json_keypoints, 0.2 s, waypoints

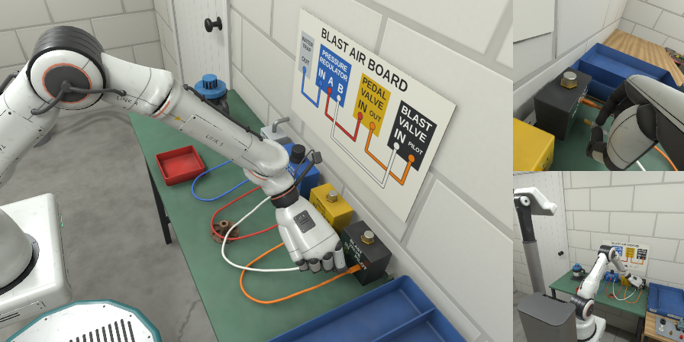R 741 -249 39, 31 -7 -95, 0 -100 7, 0, tips 26 53 155, 26 79 156, 9 64 90, -14 61 81, -31 59 73. Base. Camera 353 -635 796, 33 66 -67, 90 -44 1
{"arm": {"points": [704.1, -240.7, 153.0, 740.9, -239.2, 38.4, 740.8, -259.2, 39.8], "thumb": [26.2, 52.6, 154.6], "index": [26.0, 79.0, 156.3], "middle": [9.3, 63.6, 90.1], "ring": [-14.3, 60.5, 80.5], "little": [-31.3, 58.9, 72.8]}, "base": [0.0, 0.0, 0.000]}

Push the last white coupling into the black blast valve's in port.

{"arm": {"points": [712.7, -240.1, 152.6, 747.3, -237.5, 37.3, 747.6, -257.9, 38.8], "thumb": [26.2, 56.7, 152.6], "index": [26.3, 75.5, 154.6], "middle": [9.3, 63.7, 90.3], "ring": [-14.5, 60.5, 80.4], "little": [-30.8, 58.9, 72.9]}, "base": [0.2, 0.0, 0.000]}
